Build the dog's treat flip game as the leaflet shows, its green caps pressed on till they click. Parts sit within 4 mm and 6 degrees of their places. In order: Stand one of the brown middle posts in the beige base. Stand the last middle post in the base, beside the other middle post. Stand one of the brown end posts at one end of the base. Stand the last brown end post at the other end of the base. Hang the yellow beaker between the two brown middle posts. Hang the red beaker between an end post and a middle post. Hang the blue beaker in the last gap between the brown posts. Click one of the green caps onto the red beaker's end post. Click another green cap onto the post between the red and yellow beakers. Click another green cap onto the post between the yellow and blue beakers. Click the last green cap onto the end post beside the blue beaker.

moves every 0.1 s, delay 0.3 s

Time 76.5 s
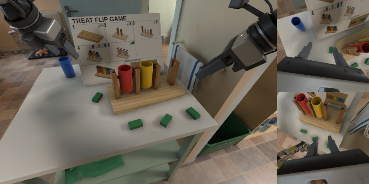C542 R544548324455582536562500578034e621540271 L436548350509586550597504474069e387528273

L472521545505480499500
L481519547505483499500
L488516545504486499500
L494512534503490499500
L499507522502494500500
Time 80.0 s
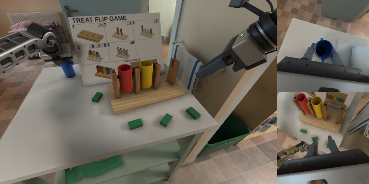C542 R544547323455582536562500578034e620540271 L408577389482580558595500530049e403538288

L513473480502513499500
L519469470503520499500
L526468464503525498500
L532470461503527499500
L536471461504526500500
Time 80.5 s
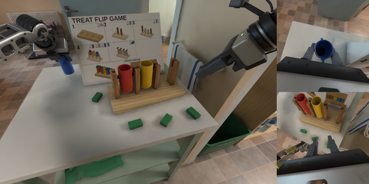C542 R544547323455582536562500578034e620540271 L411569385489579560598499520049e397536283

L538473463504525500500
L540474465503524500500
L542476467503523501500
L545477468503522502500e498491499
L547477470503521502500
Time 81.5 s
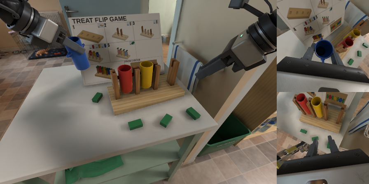C542 R544548324455582536562500578034e621540271 L452540348541572557578505438049e384530270

L556487481502517503500
L557490484501517504500
L557493487501516504500e536485525
L557497490500515503500
L558500494499515503500
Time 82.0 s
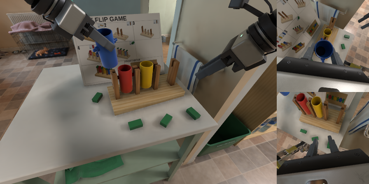C542 R544548323455582536562500578034e621540271 L482532336554572543552512416049e396525282

L557505500498514503500
L553510506497512502500
L546517514496510502500
L539524521495508501500
L529530528494505501500
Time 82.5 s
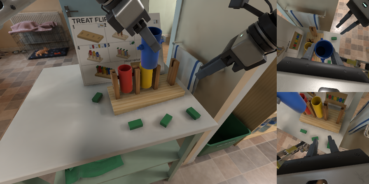C542 R544548323455582536562500578034e620540271 L513531331559577526525513404049e419519295

L518533533494503500500
L508531533495501500500
L500527531496500500500
L495520526
L493515522
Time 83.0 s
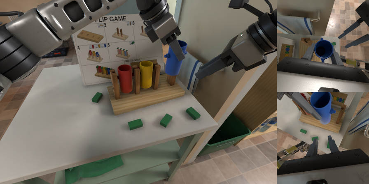C542 R544548323455582536562500578034e620540271 L532544343559580510511504401049e443524300

L493511518
L494509515500499500500
L495506511
L497504507
hold
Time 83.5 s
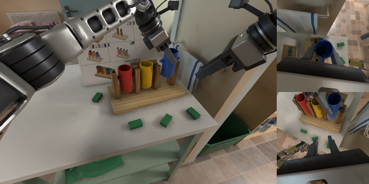C542 R544548323455582536562500578034e621540271 L531554356560580506511500401049e451527300

hold
hold
hold
hold
L499500501
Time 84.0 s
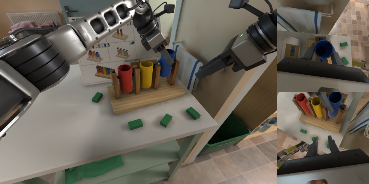C542 R544548323455582536562500578034e620540271 L529556359560580507511500401049e453528300

L499501502500500499500
L499502502
L499504501
L500505500
L500506500
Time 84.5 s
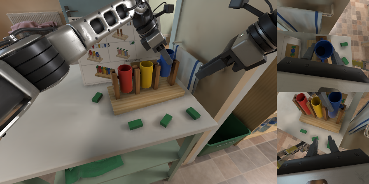C542 R544548323455582536562500578034e621540271 L529556360560580507511500401049e453528300

L500506500
L500506500
L500506500
L500506500500500499500
L500506500
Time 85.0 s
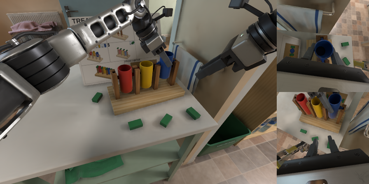C542 R544548323455582536562500578034e621540271 L529559360560580507511500401049e453530300

L500505500
L500505500
L500506500
L500506500
L500505500
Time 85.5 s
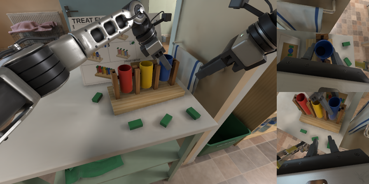C542 R544548323455582536562500578034e621540271 L529562360561579507512500401049e452532300

L500504500500500500513
hold
hold
hold
hold
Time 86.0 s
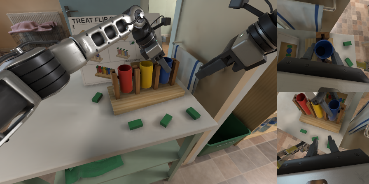C542 R544548323455582536562500578034e620540271 L529565360561579507511500401062e451533300

hold
R497506497499500500506 L499497500
R493513494499500499520 L497493500
R486523490499500498500 L494487499
R480533487498500498511 L492482499
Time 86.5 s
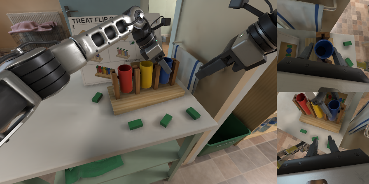C542 R544548323455582536562500578034e620540271 L529565360561579507511500401062e451533300

R477541485498500498500 L490478498500499500500
R477544485498500498503 L488477495499499499500
R478544487498500498500 L484475489498498498500
R480542490498500498500 L479476482496496497500
R486532494 L472479474496494496500
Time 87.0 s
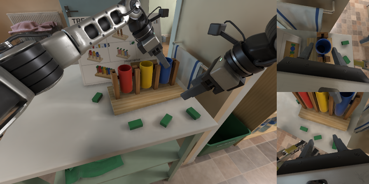C542 R536562318458584534562500578065e619545272 L526557359561579507512500401062e448530301

R492520497499500499500 L466484468495492496500
R496509498 L461491464496490497500
L459496463496489499500
R500500500 L457500463497488501500
L456503464498486502500
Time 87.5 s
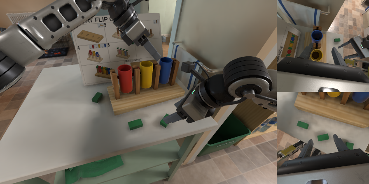C542 R527581313460586531562500578068e615554275 L513546348564576509521493402062e427529299

L455505465499484504500
L454506466500482505500
L456506470502482507500
L461505475502482507500
L471503483502486506500
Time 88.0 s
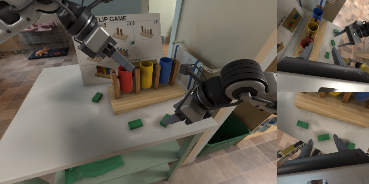C542 R527582313460587531562500578068e614554275 L489546329559578522545491411062e399531285

L481502490501491504500
L491501495500495502500
hold
hold
hold
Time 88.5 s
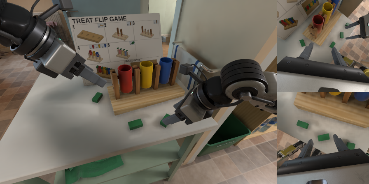C542 R527582313461587531562500578068e614554275 L471548317543582539568499427062e385528271

hold
R498507501
R497514503500499500500
R496520503
R495522504
